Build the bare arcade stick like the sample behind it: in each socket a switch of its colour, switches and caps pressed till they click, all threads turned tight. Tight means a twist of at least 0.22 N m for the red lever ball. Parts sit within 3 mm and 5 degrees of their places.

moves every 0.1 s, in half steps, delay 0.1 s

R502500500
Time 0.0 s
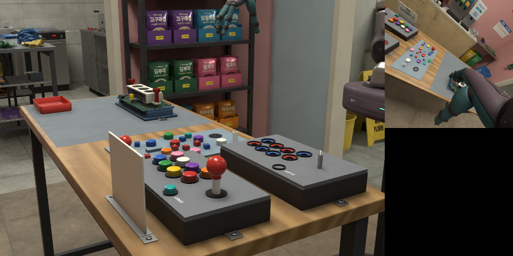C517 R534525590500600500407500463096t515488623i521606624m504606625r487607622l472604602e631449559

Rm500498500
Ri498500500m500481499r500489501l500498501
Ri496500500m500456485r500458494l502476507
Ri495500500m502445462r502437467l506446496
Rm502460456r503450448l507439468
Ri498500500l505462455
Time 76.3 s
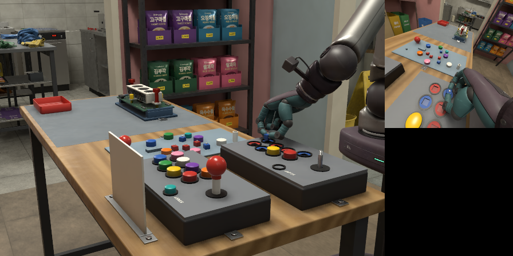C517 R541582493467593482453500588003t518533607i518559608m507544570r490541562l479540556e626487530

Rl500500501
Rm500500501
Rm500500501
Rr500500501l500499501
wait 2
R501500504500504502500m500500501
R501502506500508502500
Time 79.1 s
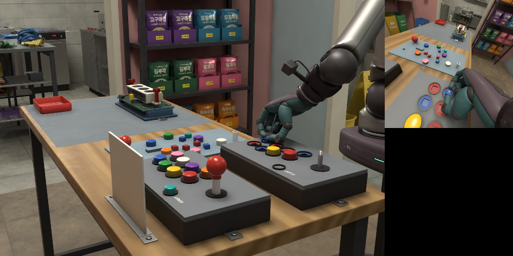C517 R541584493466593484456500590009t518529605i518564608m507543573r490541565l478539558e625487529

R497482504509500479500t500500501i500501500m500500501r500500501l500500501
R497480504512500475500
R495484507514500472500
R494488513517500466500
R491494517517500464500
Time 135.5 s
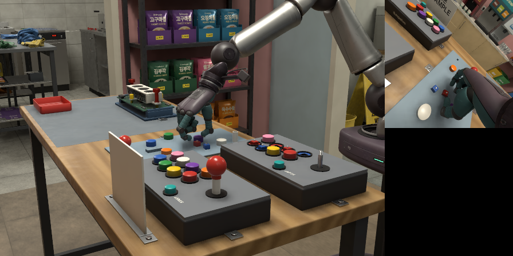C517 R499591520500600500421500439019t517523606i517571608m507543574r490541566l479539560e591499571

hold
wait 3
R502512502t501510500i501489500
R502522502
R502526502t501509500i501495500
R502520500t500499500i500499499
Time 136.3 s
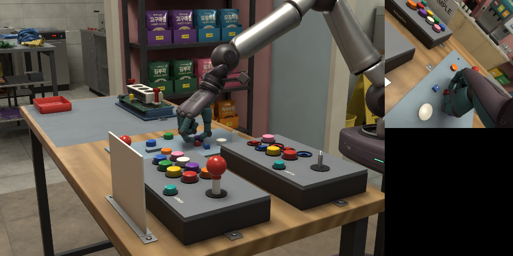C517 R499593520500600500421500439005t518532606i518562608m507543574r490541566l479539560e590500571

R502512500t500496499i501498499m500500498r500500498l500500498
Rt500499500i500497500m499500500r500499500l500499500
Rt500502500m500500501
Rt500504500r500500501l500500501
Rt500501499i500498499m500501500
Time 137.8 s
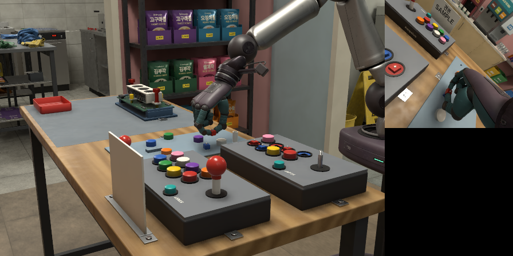C517 R513584509500600500418500443003t518533606i518559608m507543569r490541562l478540556e604491562

R602464422500508500500t499500500m500500502r500500502
R602466422500508500500
R604470422500510500500m500500502l501500501
R600482426500508500500
R590498434500508500500r500499501
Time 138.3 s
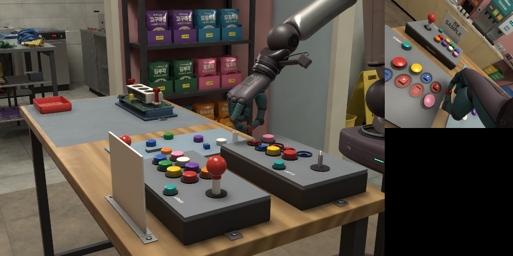C517 R534577492499600500414500448003t517533607i518559608m507543572r490541564l479540558e622485552

R572516448500508498500
R552532463498508498500
R531534478
Rl500499501
R507510497m500500501
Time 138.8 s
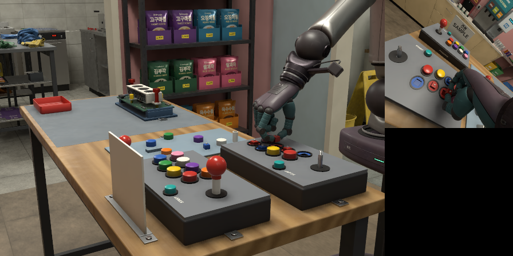C517 R544582484500600500412500452003t517533607i518559608m507543572r490540565l479540558e624485550

hold
hold
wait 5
R499498504
hold
hold
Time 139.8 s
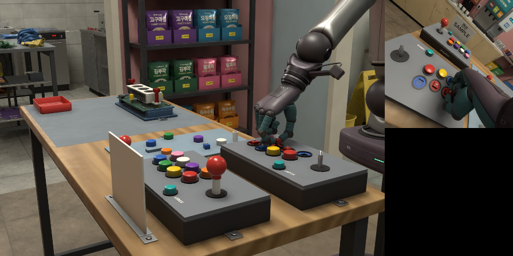C517 R544583484500600500412500452003t517533607i518559608m507543573r490540565l479539559e624485550

R500498502
hold
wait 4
R502504502500504502500
R500508500500506502500
R500508500
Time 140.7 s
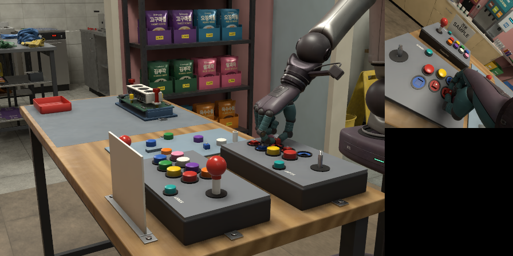C517 R544583484500600500411500454003t517533607i518559608m507543573r490540565l479539559e624485549

R500506500
hold
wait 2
R502500502
Ri500499500
Rt500498500i500502500
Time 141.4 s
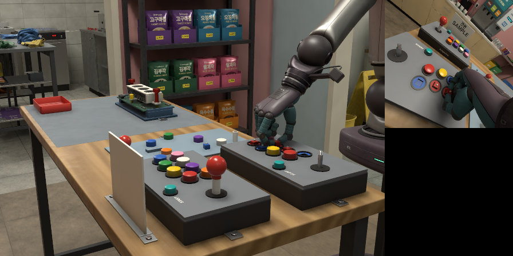C517 R544584484499600500411499455003t517533607i518559609m507543573r490540565l479539559e623485549

Rt500495501i499505500
hold
Rt500498500
Ri499504500
Rt500501499
Ri499503501
Ri499504502
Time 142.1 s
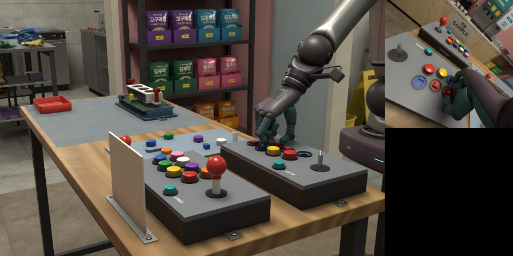C517 R544584484499600500411499454009t518529607i518563608m507543573r490540565l479539559e624485549

R500492502
R502482502
R509476507
R524480514i500501500
R530490516i500499499m500500501r500500501
R524502514l500500501
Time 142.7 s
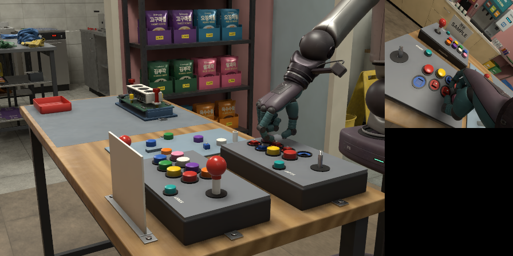C517 R547581486499600500411499455011t517529607i517566609m507543573r490540565l479539559e629484550

R513512508
R504526503
R496534499
R494542497i500500501
R496542497
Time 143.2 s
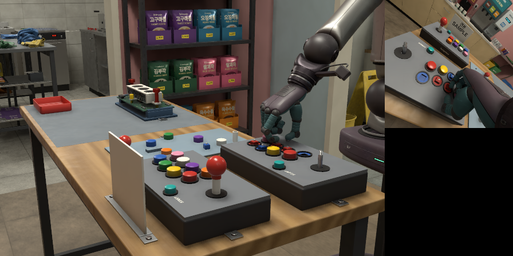C517 R547584486498600499411498455008t518529607i519561603m507543574r490540566l479539560e627484550

R500538500503500496500i499504506
Ri498505507
Ri498507509
Ri497509511
Ri497510512
R508524503t499493501i496519512
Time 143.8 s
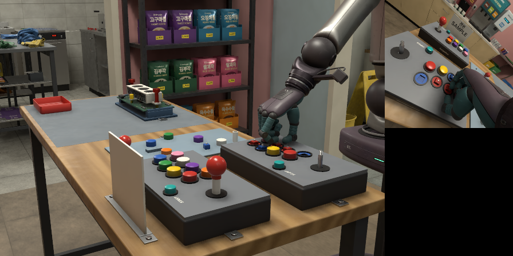C517 R546585486498600498411497455007t517529606i520558599m507543574r490540566l479539560e626484549

R505496507505500495500i495522513
R499466518505504495500t499495500i495523512
R479454549505514497500t500499499i496523511
R458458583502522498500i498510503
R446476609500530498500i501493497
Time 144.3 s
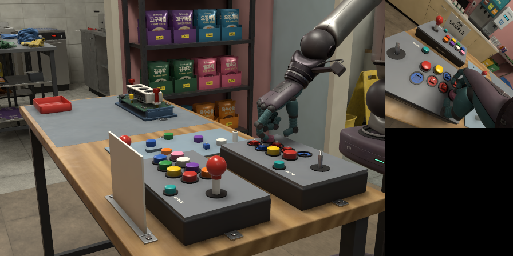C517 R544579492500600500408499460025t517523606i515583612m507543574r490540566l479539560e631484551

R440502621500532500500i502489496
R438520624500534500500i502491497
R440530623502534500500
R445534615500534500500
R451534602500534500500
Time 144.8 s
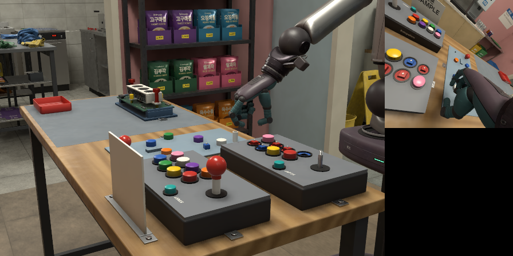C517 R532582516500600500401500483019t517523606i517571608m507543574r490540566l479539560e629484551

R460534583500534500500
R470530564502532500500
R482522540502522500500
hold
hold
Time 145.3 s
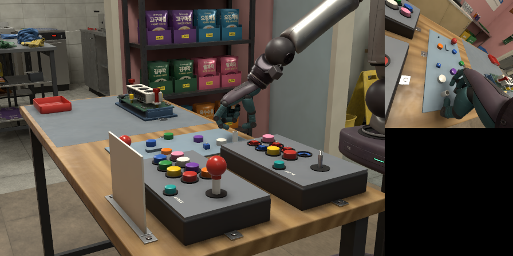C517 R525588529500600500400500502019t517523606i517571608m507543574r490540566l479539560e622485551

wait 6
R502500500
hold
hold
hold
hold
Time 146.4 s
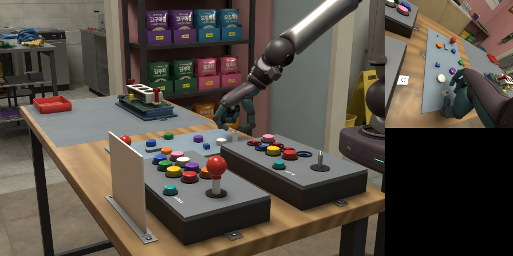C517 R525588529500600500400500503019t517523606i517571608m507543574r490540566l479539560e622485551

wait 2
R502516500t501507500i501489500e487502504
R502532502e475504502
R502538502t501508500i501495500
R502530502t500503500i500499499
R500516500t499498499i500497498m500500499r500500499l500500499
Rt500499500i500498500m500501500r500500501l501500500
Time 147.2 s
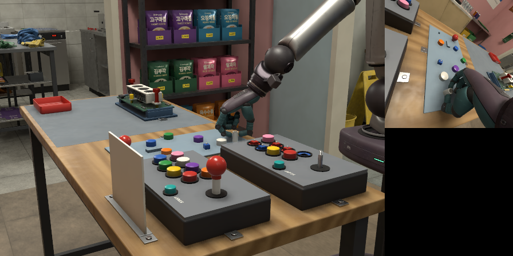C517 R526594529500600500400500502006t518531607i518562608m507543574r490540566l479539560e618486551

Rt500502500
Ri500500501r500500501
Rt500500499i500499500
Rt500502499i500496499m500500499r500500498l500501499
R502496502t500501500i500499500m499500500r500500499
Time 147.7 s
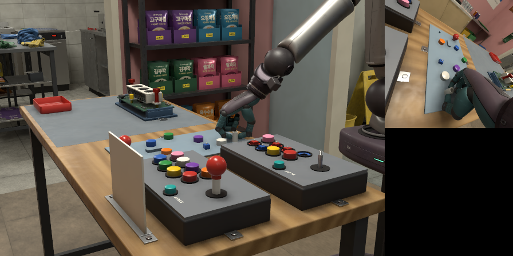C517 R525594529500600500400500502005t517531606i518560608m507544574r490540566l479539560e618486551

R502490502t501504499i501497498m500500498r500501498l500500498
R507476491m500500497r500500497l500500497
R514456472t500504499i500496499
R526444445i500497499m500500497r500500497l500500498
R536438418m500500497r500500497l500500498
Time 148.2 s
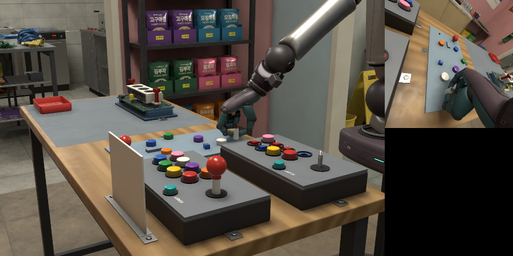C517 R527590526500600500400500503003t518533606i518559608m507544570r491540562l479540556e622485551

R545440397t500503499m500500497l500501498
R551442386t500502499i500498499m500500497r499501498
R553446382t500501499i500499499m500500499r499501500
R554452380i500499500m500500502r500501501l500500501
R554460378i500499500r500500502l500499502
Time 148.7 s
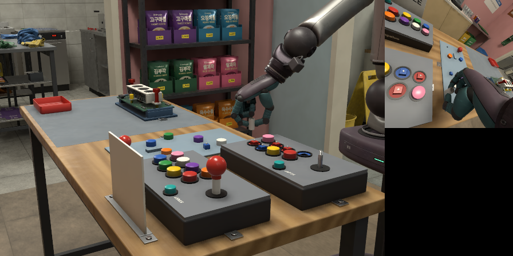C517 R536578505500600500400500503003t517534606i518559608m507544567r490541560l478541554e629484550

R555470375m500500503r500500502l501499502
R557476373t501500500m500500503r500500502l501499502
R557482373r500500502
R557484375l500500502
R557486375m500500501r500500501
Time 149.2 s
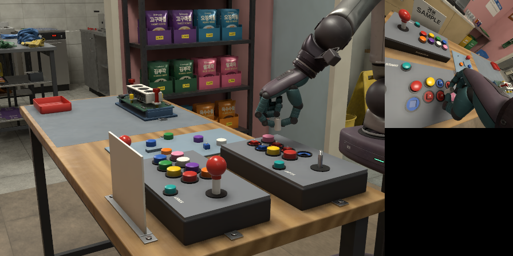C517 R547572478500600500400500503003t518533606i518560608m507544571r490541563l479539557e622485545

R554488378i500499499r500500501
R549492388t499500500m500500501e447520446
R542498403
R535504424
R526506447t500501499i500498499
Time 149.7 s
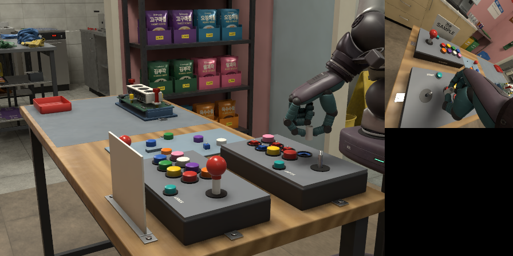C517 R557571454500600501400500503004t517533606i518560608m507544572r490541564l479539558e613489534

R514504472m500500499r500500499l500500499
hold
Ri500497499m500500498r500500498l500500498
R502500502
hold
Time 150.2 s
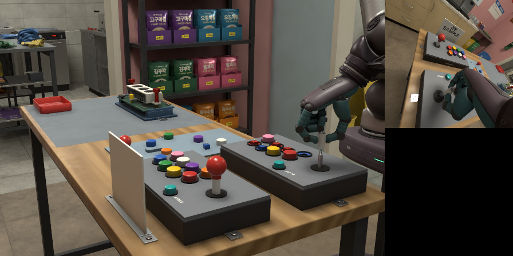C517 R559572449500600500400500503003t517533606i518559608m507544570r490541562l478539556e611490531

Ri500499500
hold
hold
Rm500500501r500500501l501500501
hold
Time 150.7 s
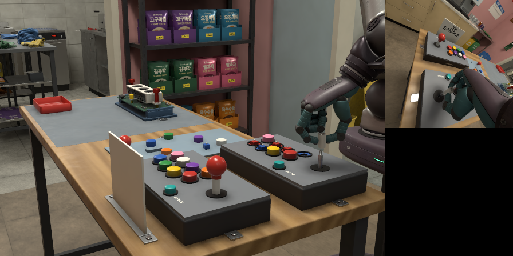C517 R559572449500600500400500503003t517533606i518559608m507544571r490540563l479539557e611490531

R499496504m500500502r500500502
Ri500499499l500500501
hold
Rt500499500l500500501
hold
Rt500501500i500498499
Rt500503499i500497499m500500499r500500499l500500499
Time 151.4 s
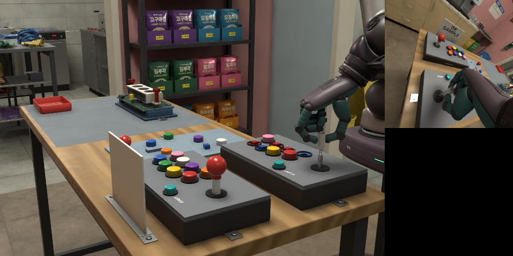C517 R559572449500600500400500503004t517532606i518559608m507544572r490541564l479539558e611490531

Rt501504498i501496498m500500497r500500497l500500498
hold
Rt500502499i500497499m500500497r500500497l501501498
Rt500501500i500498500r500501498
Ri500499500r500501499
